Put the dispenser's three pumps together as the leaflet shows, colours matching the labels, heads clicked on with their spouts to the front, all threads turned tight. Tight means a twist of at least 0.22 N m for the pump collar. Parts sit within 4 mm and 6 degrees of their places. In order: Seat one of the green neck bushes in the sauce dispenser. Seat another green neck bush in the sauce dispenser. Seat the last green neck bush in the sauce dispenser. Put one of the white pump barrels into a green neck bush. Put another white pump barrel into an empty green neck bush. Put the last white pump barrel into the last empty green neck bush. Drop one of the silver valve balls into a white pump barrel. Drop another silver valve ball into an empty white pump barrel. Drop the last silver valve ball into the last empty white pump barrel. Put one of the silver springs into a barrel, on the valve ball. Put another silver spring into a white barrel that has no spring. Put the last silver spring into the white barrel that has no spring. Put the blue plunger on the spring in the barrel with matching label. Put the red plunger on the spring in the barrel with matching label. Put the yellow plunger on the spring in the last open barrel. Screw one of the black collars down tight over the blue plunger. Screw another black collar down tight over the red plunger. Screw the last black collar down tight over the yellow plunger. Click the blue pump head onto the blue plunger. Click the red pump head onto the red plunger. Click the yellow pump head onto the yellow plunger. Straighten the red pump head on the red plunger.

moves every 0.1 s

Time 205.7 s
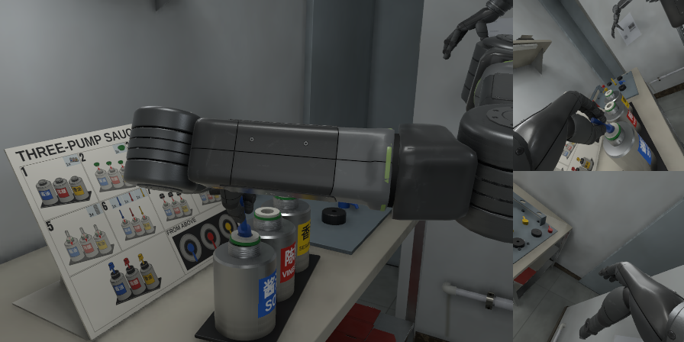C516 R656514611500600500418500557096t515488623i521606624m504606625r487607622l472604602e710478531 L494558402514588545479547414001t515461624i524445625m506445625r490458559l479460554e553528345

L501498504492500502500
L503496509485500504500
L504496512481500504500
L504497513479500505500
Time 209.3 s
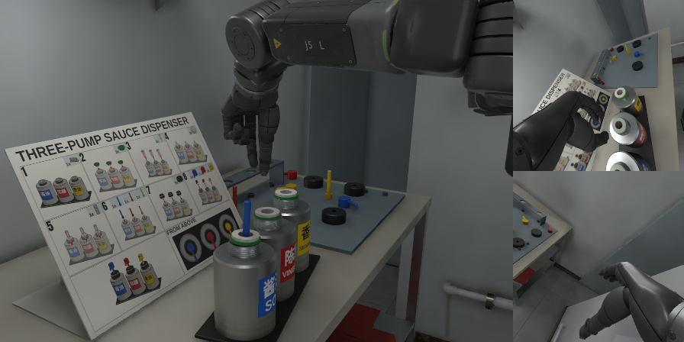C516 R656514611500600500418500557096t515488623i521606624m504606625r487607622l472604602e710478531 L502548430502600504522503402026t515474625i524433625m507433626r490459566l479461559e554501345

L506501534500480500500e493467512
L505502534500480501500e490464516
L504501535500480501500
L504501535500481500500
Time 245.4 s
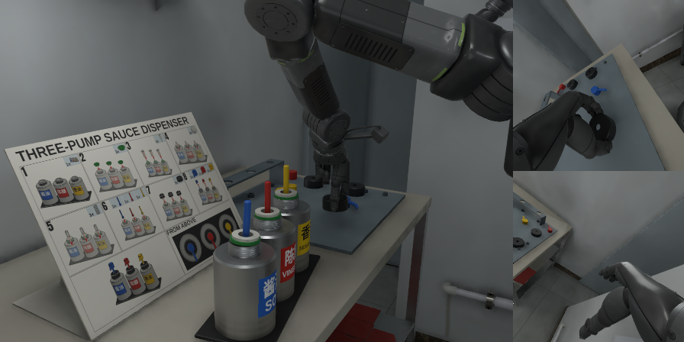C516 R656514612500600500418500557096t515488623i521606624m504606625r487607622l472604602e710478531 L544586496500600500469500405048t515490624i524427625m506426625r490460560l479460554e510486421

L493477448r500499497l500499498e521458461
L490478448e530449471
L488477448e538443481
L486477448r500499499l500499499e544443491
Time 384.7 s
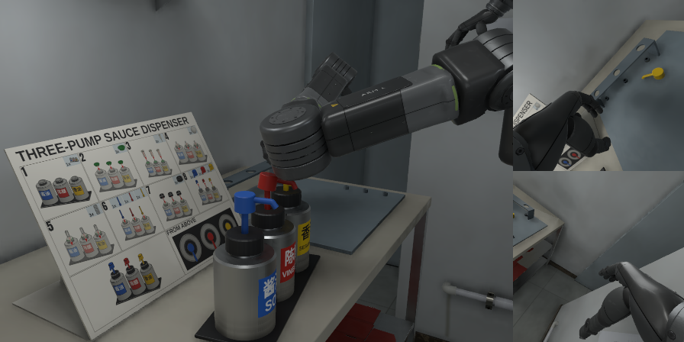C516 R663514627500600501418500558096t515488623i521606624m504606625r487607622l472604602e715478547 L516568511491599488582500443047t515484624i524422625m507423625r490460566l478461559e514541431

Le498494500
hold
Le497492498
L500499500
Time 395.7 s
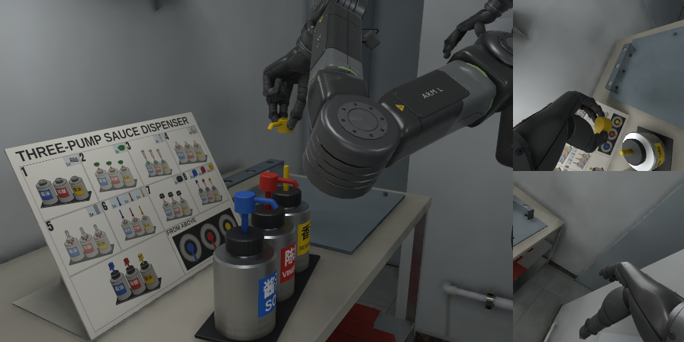C516 R662514628500600500418500558096t515488623i521606624m504606625r487607622l472604602e715478547 L513539468481598490550500413022t515473624i524434625m506436625r490457556l478458551e527532388

L496494460499495500500
L497496474e516506486
Le508500491
hold
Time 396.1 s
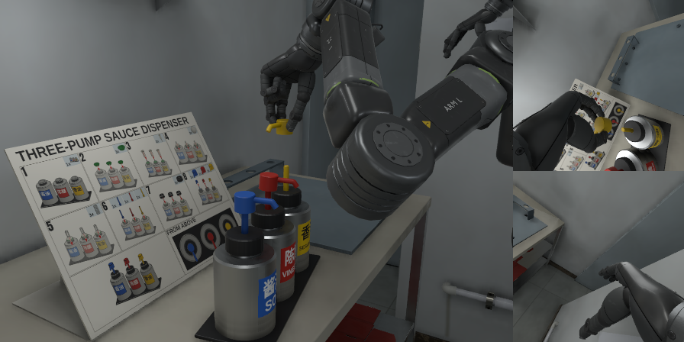C516 R662514627500600500418500558096t515488623i521606624m504606625r487607622l472604602e715478547 L512537459481598488552500415022t515473624i524434625m506436625r490457556l478458551e534537382

L500499501
L500499500500499500500
hold
hold
hold
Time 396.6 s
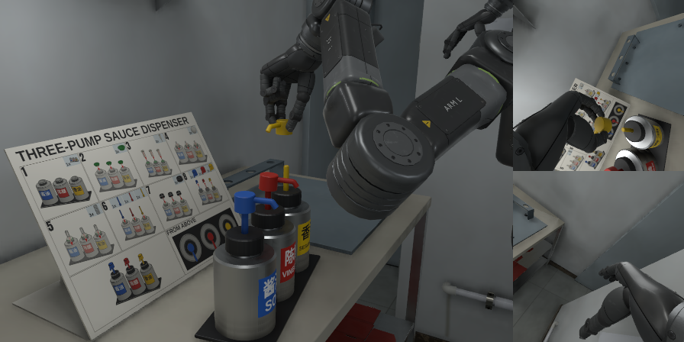C516 R662514628500600500418500558096t515488623i521606624m504606625r487607622l472604602e715478547 L512537458482598488553500415022t515473624i524434625m506436625r490457556l478458551e534537382

hold
L501499502
hold
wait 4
L500500499500499500500
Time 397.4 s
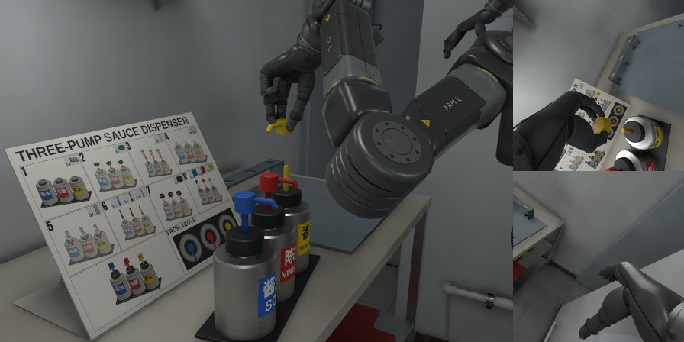C516 R662514628500600500418500558096t515488623i521606624m504606625r487607622l472604602e715478547 L512537459482598488553500415022t515473624i524434625m506436625r490457556l478458551e534537382

L500501498500497500500e503497496
L501502496500495500500e505495493
L501502495500494500500e506493491
L501502494500492500500e505493493
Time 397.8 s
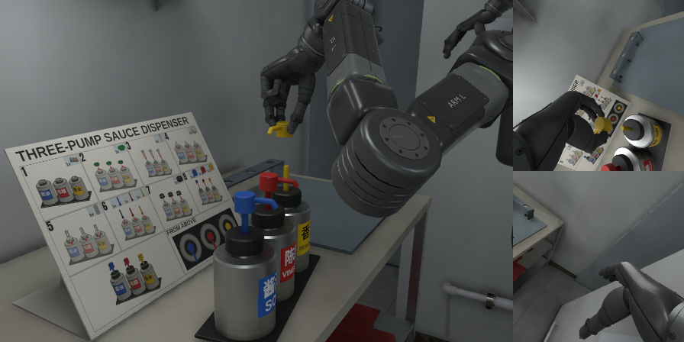C516 R662514628500600500418500558096t515488623i521606624m504606625r487607622l472604602e715478547 L512538457482598487558500419022t515473624i524434625m506436625r490457556l478458551e536535379

L501502493500491500500e506491491
L501503491499489500500e507488489
L501503490499487500500e507485489
L500502490500486500500e508481489
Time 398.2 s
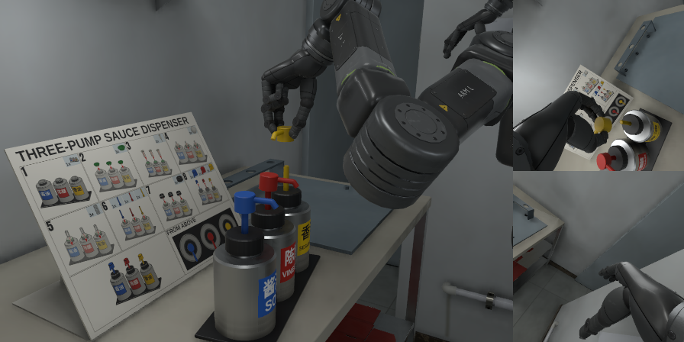C516 R662514628500600500418500558096t515488623i521606624m504606625r487607622l472604602e715478547 L512540454485598484570499428022t515473624i524434625m506436625r490457556l478458551e538530375

L499502490500485500500e507479490
L498500489499484499500e505475491
L498499489499483499500e504473492
Re500499500 L498498490499481499500e503470495
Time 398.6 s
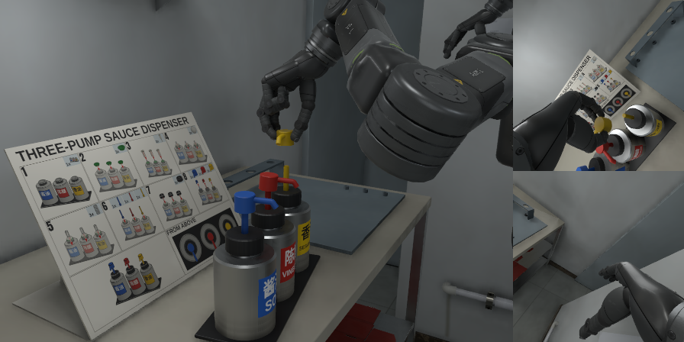C516 R662514628500600500418500558096t515488623i521606624m504606625r487607622l472604602e715478547 L512540449490598481584498446022t515473624i524434625m506436625r490457556l478458551e541521372

L498498490499480499500e501469497
L500497491499480500500e501466498
L501497492500480500500e501467501
L502497493500480501500e501465503
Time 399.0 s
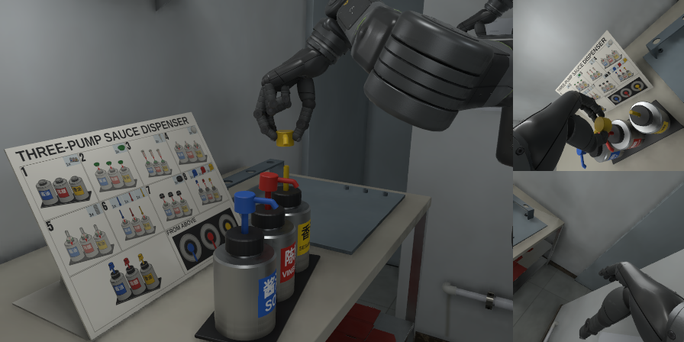C516 R662514628500600500418500558096t515488623i521606624m504606625r487607622l472604602e715477547 L512540445495597478595497468022t515473624i524434625m506436625r490457556l478458551e542508371

L503497493499479501500e499464506
L503495494499479501500i499508498e498464509
L501494496500479500500e498464512
L499494498500480500500e498465514
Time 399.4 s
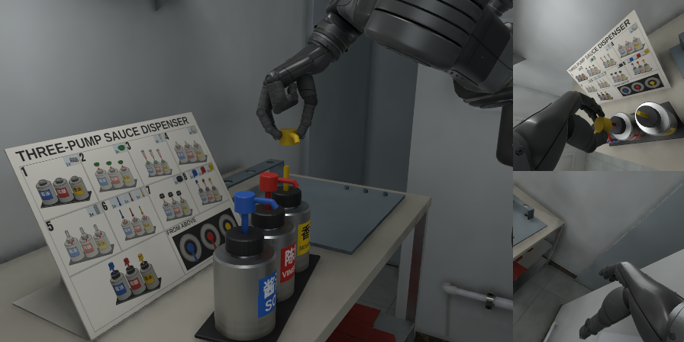C516 R662514628500600500418500558096t515488623i521606624m504606625r487607622l472604602e715477547 L513538442502597477600498500022t515473624i524434625m506436625r490457556l478458551e541493374

L498494500500480499500e497466517
L498494502500480499500e496467519
L499494503500480500500e497468521
L499494504500481500500e498470522
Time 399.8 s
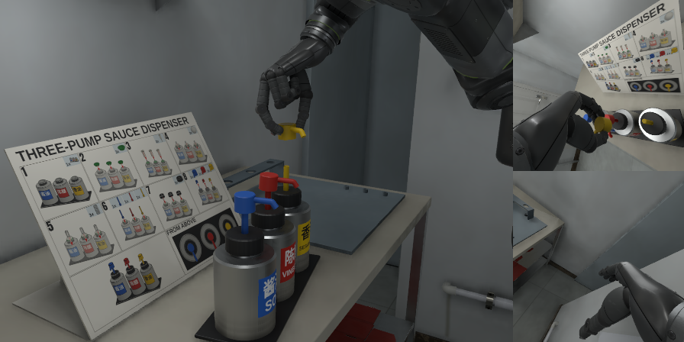C516 R662514628500600500418500558096t515488623i521606624m504606625r487607622l472604602e715478547 L512536443509597479596498528022t515473624i524434625m506436625r490457556l478458551e540479382

L499494506500482500500e498471523
L499495508500483499500e497473524
L499497509500483499500e497476525
L499498510500483500500e497478526
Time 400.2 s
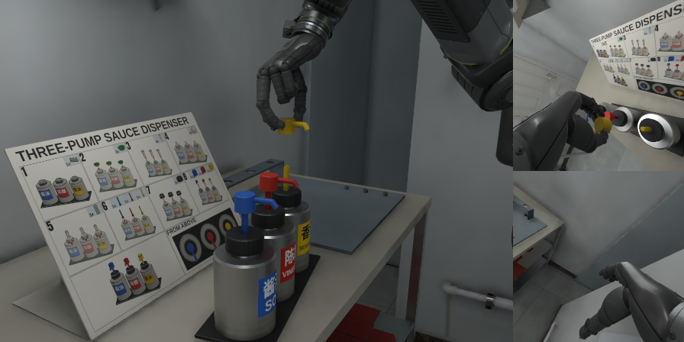C516 R662514628500600500418500558096t515488623i521606624m504606625r487607622l472604602e715477547 L512534445514597481586497551022t515473624i524434625m506436625r490457556l478458551e539468392

L500499511500484500500e497481526
L501500512500485500500e496484525
L501501512501486500500e496487524
L501502512501487500500e495490522
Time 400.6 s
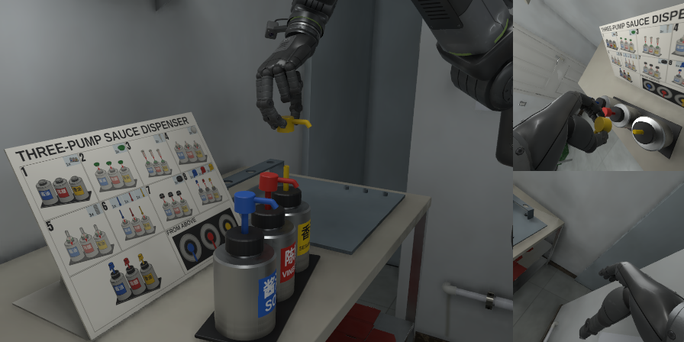C516 R662514628500600500418500558096t515488623i521606624m504606625r487607622l472604602e715477547 L512535450518597485573497568022t515473624i524434625m506436625r490457556l478458551e537462402

L502503512501488499500e495493521
L503504511500490499500
L503504509500492500500
L502504508500493500500
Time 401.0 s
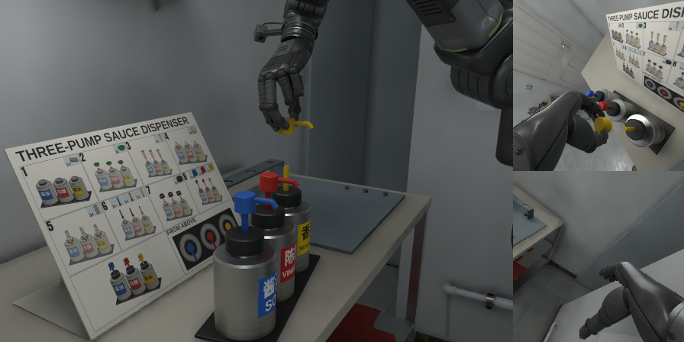C516 R662514628500600500418500558096t515488623i521606624m504606625r487607622l472604602e715478547 L513536455520597488562497578022t515473624i524434625m506436625r490457556l478458551e535460410

L502503506500494500500
L502502504500496500500
L502501502501498500500
hold
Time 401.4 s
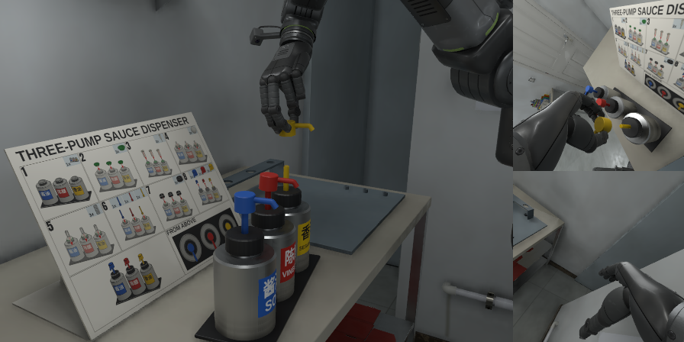C516 R662514628500600500418500558096t515488623i521606624m504606625r487607622l472604602e715477547 L513538457521597489557497582022t515473624i524434625m506436625r490457556l478458551e533460413

hold
hold
Lt501484496i498509497m500508497
hold
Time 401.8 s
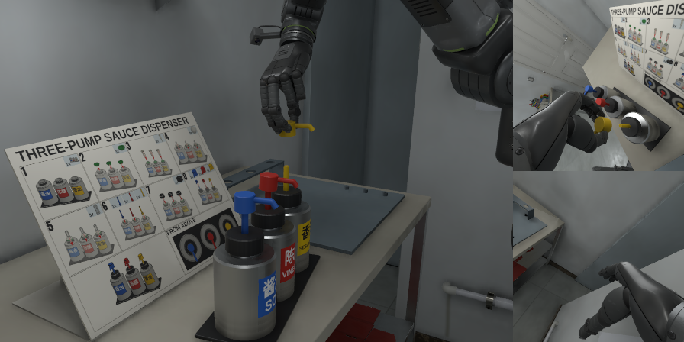C516 R662514628500600500418500558096t515488623i521606624m504606625r487607622l472604602e715477547 L513538457521597490557496582022t515473624i524435625m506436625r490457556l478458551e533460412

L501499499
hold
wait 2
L500497499
L500499499
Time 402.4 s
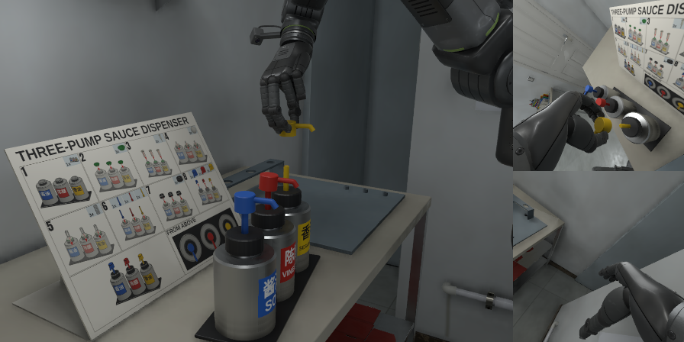C516 R662514628500600500418500558096t515488623i521606624m504606625r487607622l472604602e715478547 L513538457521597490557496582022t514473624i523435625m506437625r490457556l478458551e534460412

L501511499499499500500
L501526500
L500531500
L500526500
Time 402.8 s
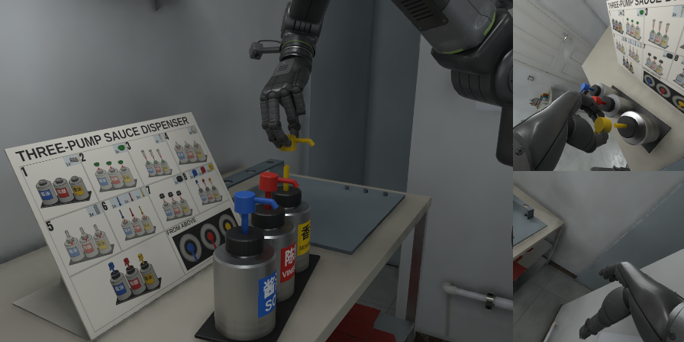C516 R662514628500600500418500558096t515488623i521606624m504606625r487607622l472604602e715478547 L513546457521597489556497583022t514473624i523435625m506437625r490457556l478458551e530463415

L501515500501500500500
L501505499
hold
hold
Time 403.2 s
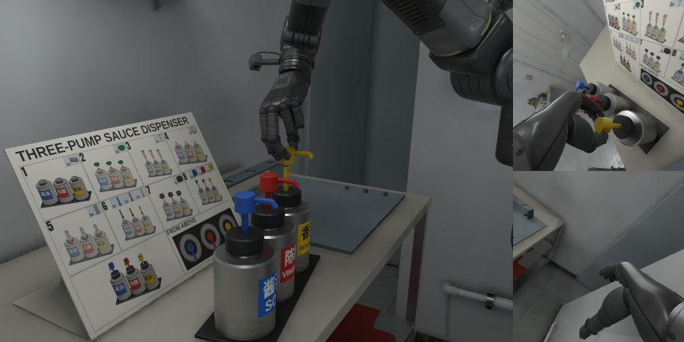C516 R662514628500600500418500558096t515488623i521606624m504606625r487607622l472604602e715477547 L513550457521597490556496583022t514473624i523435625m506437625r490457556l478458551e529464415

hold
hold
L500501500500505500500
L501503500500509500500
